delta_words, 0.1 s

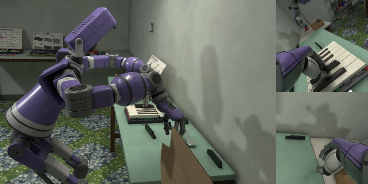R 158 442 826, 0 100 -1, 82 0 -57, 27, tips 15 26 125, 24 68 126, 6 68 125, -10 40 66. L 67 526 1344, 0 100 -4, -9 4 100, 6, tips 15 -35 125, 23 -57 125, 7 -56 126, -10 -43 56. Base. Camera 1415, 1 32 95, 100 -5 0

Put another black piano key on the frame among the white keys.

R right 0t500501500i500500499m500500500r500500499 L tipaway 0 close 6t500489496i499505498m499507497r500500500 B500500500
